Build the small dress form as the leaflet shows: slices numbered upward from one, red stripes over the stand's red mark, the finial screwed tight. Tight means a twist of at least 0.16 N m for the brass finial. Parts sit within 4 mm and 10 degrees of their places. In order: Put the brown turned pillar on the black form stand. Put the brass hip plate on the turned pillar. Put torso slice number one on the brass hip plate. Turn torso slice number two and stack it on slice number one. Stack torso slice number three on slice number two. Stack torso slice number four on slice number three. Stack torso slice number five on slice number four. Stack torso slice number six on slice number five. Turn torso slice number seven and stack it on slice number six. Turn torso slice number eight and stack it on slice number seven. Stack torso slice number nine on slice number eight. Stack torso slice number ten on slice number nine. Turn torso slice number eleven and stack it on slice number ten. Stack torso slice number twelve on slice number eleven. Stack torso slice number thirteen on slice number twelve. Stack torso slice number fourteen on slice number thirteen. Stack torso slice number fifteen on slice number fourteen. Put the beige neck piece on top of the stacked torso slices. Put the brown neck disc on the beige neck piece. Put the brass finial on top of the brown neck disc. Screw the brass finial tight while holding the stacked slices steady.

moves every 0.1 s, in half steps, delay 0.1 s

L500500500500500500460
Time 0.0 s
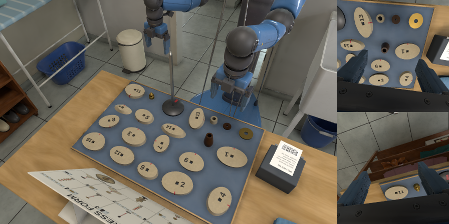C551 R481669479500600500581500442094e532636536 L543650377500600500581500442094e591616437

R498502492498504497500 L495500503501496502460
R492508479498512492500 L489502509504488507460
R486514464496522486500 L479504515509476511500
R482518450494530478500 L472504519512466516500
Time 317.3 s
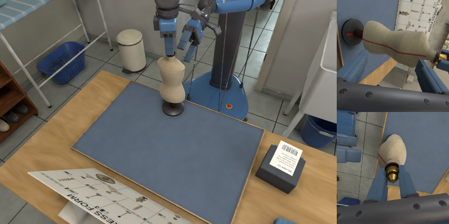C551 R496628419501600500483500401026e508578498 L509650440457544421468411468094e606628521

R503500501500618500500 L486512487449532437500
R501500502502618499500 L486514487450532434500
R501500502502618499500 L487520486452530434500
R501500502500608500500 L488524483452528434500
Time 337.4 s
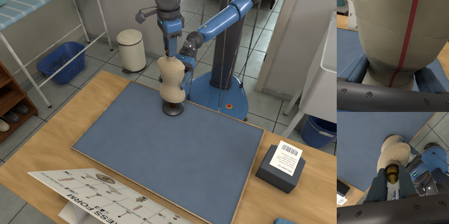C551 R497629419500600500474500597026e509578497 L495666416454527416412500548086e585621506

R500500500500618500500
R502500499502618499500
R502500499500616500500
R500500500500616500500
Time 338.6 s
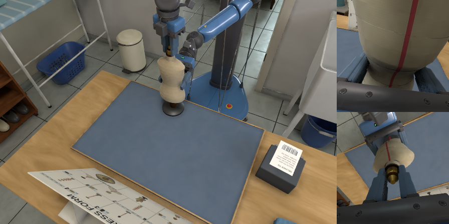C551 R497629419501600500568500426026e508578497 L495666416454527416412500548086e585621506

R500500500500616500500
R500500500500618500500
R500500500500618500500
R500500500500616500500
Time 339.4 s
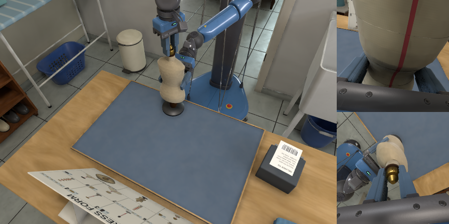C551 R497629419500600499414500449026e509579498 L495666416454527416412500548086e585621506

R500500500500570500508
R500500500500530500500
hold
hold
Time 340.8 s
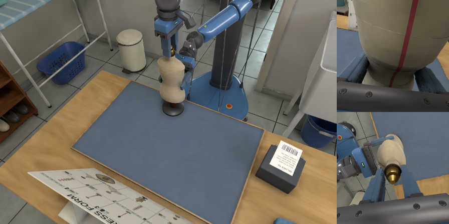C551 R497629419500600499455500411034e509579498 L495666416454527416412500548086e585621506

R500500500502384499500
R500500500499386498500
R500500500499386498500
R501500502500386500500
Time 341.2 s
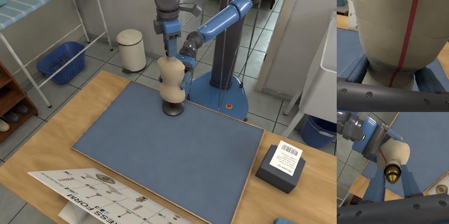C551 R497629419501600500540500408034e508578497 L495666416454527416412500548086e585621506

R501500502500384500500
R502500499500384500500
R500498500500386500500
R500498500500386500500
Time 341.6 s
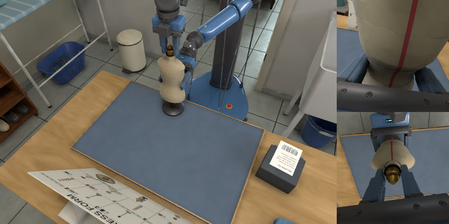C551 R497629419501600501596500472034e508577497 L495666416454527416412500548086e585621506

R500500500500392500485
R500498500500430500500
R500498500500470500500
hold
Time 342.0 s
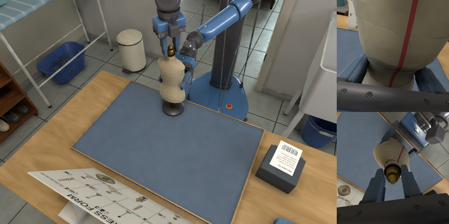C551 R497629419500600501590499543034e508577497 L495666416454527416412500548086e585621506

R500500500500498500500
hold
hold
R500500500500500500491
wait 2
R500500500500544500500
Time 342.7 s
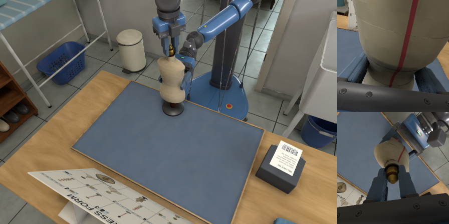C551 R497629419500600501588499547025e508577497 L495666416454527416412500548086e585621506

R500500500500588500500
R500500500500604500500
R500500500500606500500
R500500500500606500500
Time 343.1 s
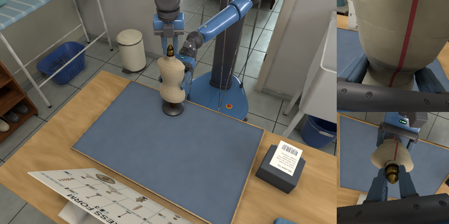C551 R497629419501600501599499486025e508577497 L495666416454527416412500548086e585621506

R500500500500604500500
R500500500500604500500
R500500500501604502500
R500500500501604502500
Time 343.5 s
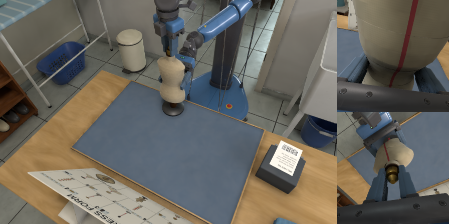C551 R497629419501600500559500419025e508577497 L495666416454527416412500548086e585621506

R500500500500604500500
R500500500500606500500
R500500500501606502500
R502500499500606500500
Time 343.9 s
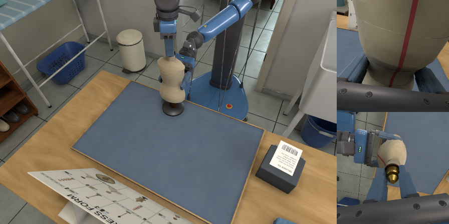C551 R496629419501600500484500401026e508578498 L495666416454527416412500548086e585621506

R502500499500606500500
R500500500500606500500
R500500500500600500500
R498500501500562500500
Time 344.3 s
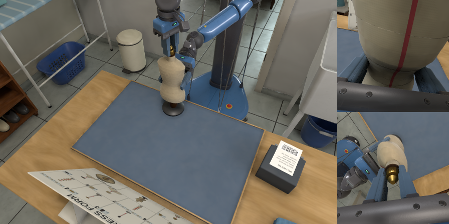C551 R497629419500600500419500441026e508578498 L495666416454527416412500548086e585621506

R498500501500524500500
hold
R500500500
R500500500500500500525 L501500502500500500508
hold
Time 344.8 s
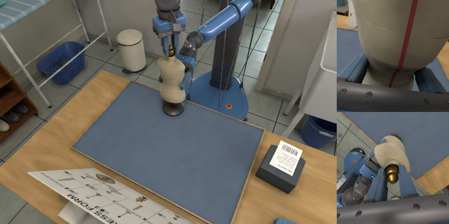C551 R497629419500600500410500457026e508578498 L495666416454527416412500548086e585621506

hold
hold
hold
hold
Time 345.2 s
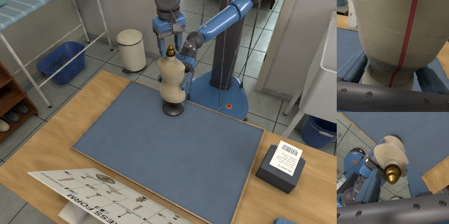C551 R497629419500600500410500457051e508578498 L495666416454527416412500548094e585621506

R501496502 L501498502
R501480502 L510492518
R500464500500500500540 L520486537
R499450498498500501540 L531482556
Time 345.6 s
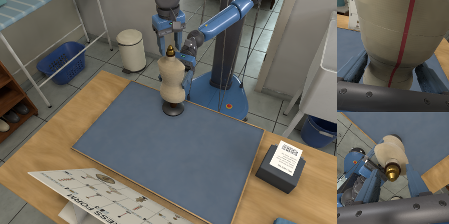C551 R496626419500600500410500457051e508578498 L496665419454527416412500548094e586622508

R498446496498500501540 L538476568
R486444487494502502534 L541474576
R467444475488506503500 L540474572
R441454473484510503500 L531480556
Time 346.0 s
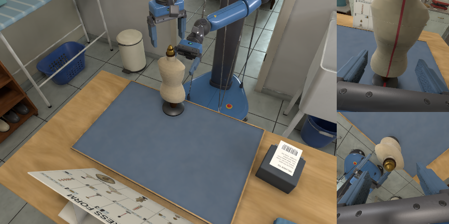C551 R494615416499600496409498458091e508574496 L505660434454527416412500548094e600627518

R418464477484512503500 L521486539
R406476484484514503500 L511494519
R408484489485514505500
R429492496488512503500 L498500501
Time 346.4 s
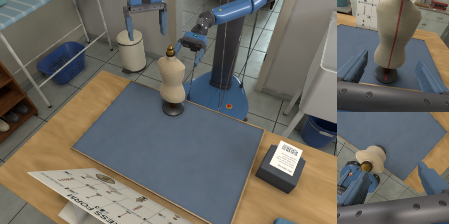C551 R477608412496599484406491468094e500570496 L509657441454527416412500548094e608628523

R454494500493508503500
R480496500496504502500
hold
hold
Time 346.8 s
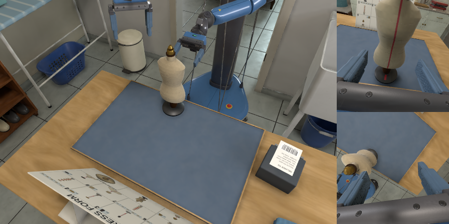C551 R468607412494598480404489473094e495570497 L508658441454527416412500548094e608628523

hold
hold
hold
L501498502
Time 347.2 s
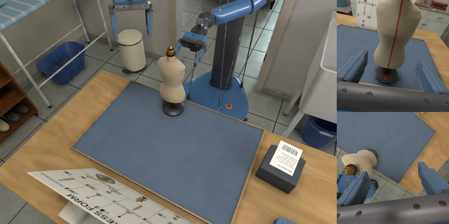C551 R468607412494598480404488473094e495570497 L509658441454527416412500548094e608628523

R501500502 L502498504
hold
hold
hold
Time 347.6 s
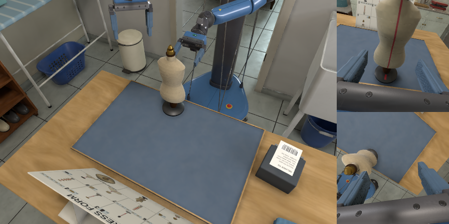C551 R468607412494598480404488473094e495570497 L509657442454527416412500548094e608628523

hold
hold
hold
hold
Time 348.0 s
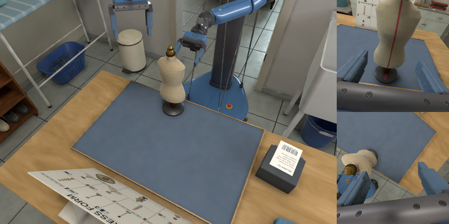C551 R468607412494598480404488473094e495570497 L509657442454527416412500548094e608628523

hold
hold
hold
hold
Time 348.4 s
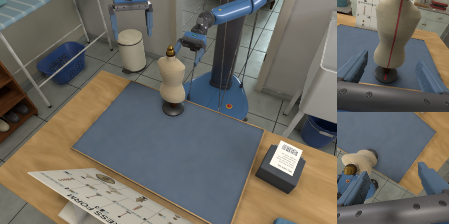C551 R468607412494598480404488473094e495570497 L509657442454527416412500548094e608628523

done
